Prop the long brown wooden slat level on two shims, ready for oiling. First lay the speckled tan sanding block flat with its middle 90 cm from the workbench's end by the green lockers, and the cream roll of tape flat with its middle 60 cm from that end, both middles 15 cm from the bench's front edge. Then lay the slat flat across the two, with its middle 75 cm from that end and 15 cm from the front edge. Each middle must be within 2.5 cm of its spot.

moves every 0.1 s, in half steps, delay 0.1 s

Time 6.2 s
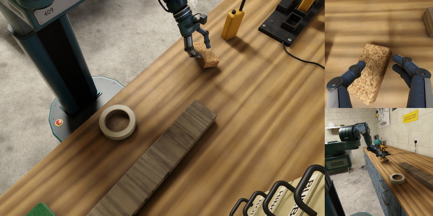C562 R531660386554569452434500425040t500473621i510527622m490527622e472573403

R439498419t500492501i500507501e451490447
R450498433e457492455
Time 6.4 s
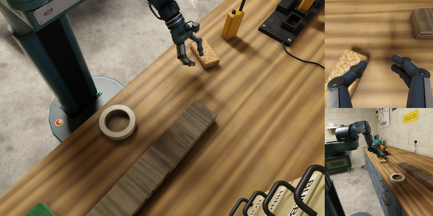C562 R525660377554569452434500425052t500467622i510532623m490532623e466572398

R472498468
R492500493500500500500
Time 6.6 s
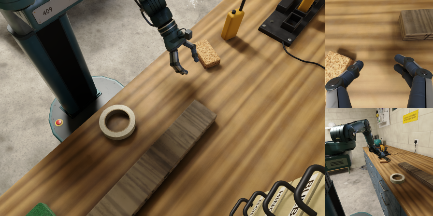C562 R523660375554569452434500425054t500465622i510534623m490533623e464571395

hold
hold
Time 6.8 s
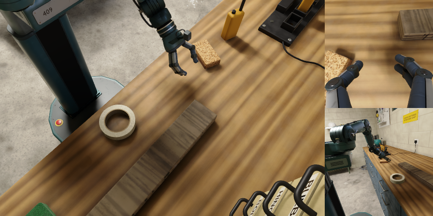C562 R523660375554569453434500425055t500465622i510534623m490534623e464571395

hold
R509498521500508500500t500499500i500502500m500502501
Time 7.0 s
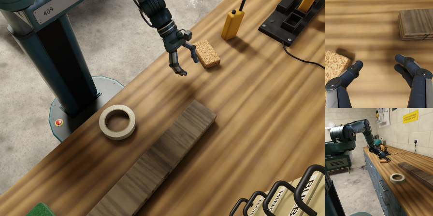C562 R523660375554569452434500425055t500465622i510534623m490534623e464571395

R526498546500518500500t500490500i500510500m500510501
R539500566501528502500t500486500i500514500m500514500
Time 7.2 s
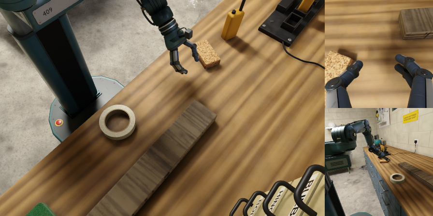C562 R526660380551569449430500429060t500463623i510537624m490537624e468572399

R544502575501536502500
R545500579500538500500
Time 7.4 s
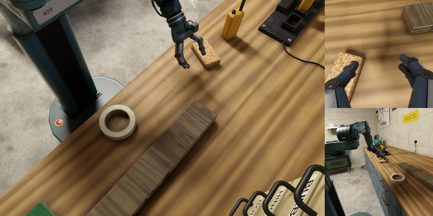C562 R531660387544570443421500439078t500453623i510546624m490545623e475574406

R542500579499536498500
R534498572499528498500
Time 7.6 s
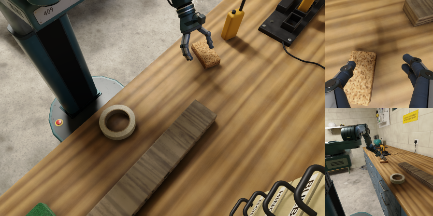C562 R537661398534570437412500453082t500451622i510548623m490548623e481577414

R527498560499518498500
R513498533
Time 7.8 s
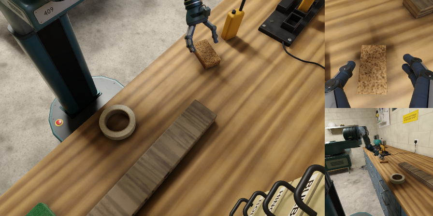C562 R539661403531569435410500457083t500451622i510548623m490548623e485580420

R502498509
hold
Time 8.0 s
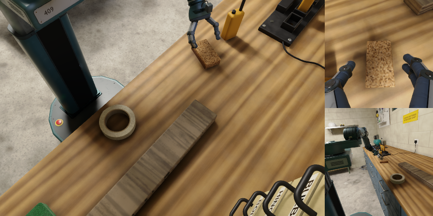C562 R540661404530569434409500458083t500451622i510548623m490548623e486581421

hold
R501516494
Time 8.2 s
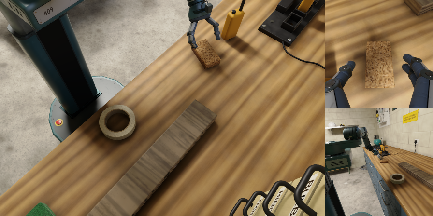C562 R540661404531569435409500458083t500451622i510548623m490548623e486581421

R503532490t500506500i500497500m500495500
R504538486i500496500
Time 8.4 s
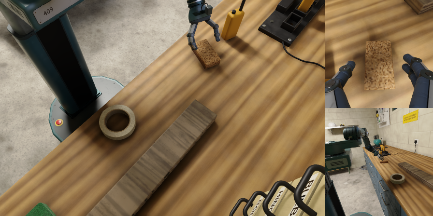C562 R540664403531569434409500458081t500452622i510548623m490547623e487584421

R503538485t500509500i500492500m500491500
R500532487t500509500i500489500m500489500
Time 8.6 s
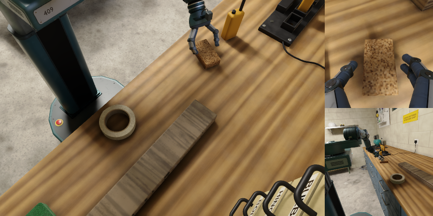C562 R541669401530569434409500458072t500457622i510544623m490543623e488588420

R498522491i500490500m500495500
R496510495t500505500i500496500m500495500e496520495
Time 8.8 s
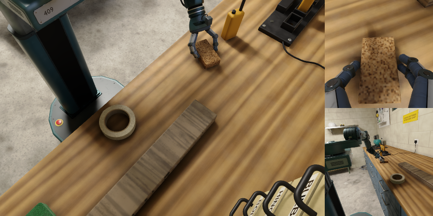C562 R541672400531569434409500458061t500462622i510537623m490537623e488590420

Rt500498500i500498500m500496500e499512498
Rt500509499i500489499m500487499
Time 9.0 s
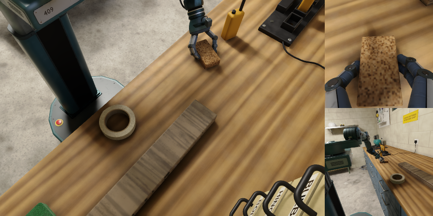C562 R541672400531569434409500458060t500462623i510537623m490536623e487591419

Rt500522496i500480497m500480497
Rt500527494i500479496m500479496
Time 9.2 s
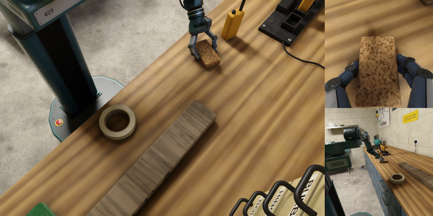C562 R541672400531569434409500457057t500462622i510534623m490533623e487591420

R497498500t500523495
Rt500521496i500483497m500482497
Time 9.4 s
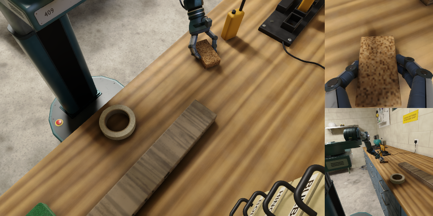C562 R541672400531569435410500457056t500463622i510534623m490533623e487591420

R497496500t500516498i500487498m500486498
R497482500t500512499i500489499m500489499
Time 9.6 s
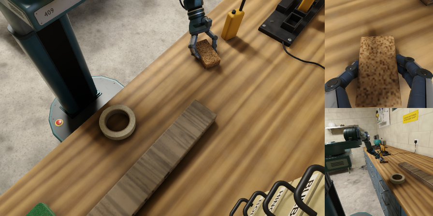C562 R541671400531569435410500457057t500463622i510534623m490533623e487591420

R497462500t500510499i500491499m500491499
R497448500t500508499i500493499m500492499
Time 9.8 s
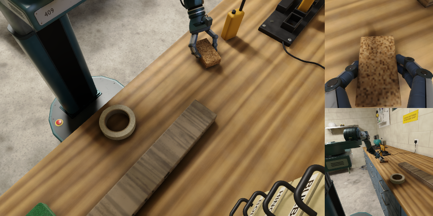C562 R541667400531569435410500457057t500462622i510534623m490533623e487588419

R496444498t500508500
R497462500
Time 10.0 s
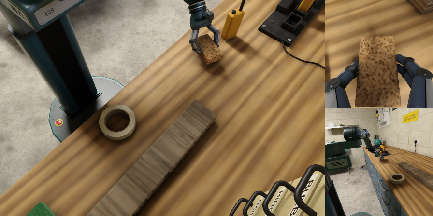C562 R541662400531569435410500457058t500461622i510534623m490533623e486583418

R497486500m500493500
Rt500512499m500492499
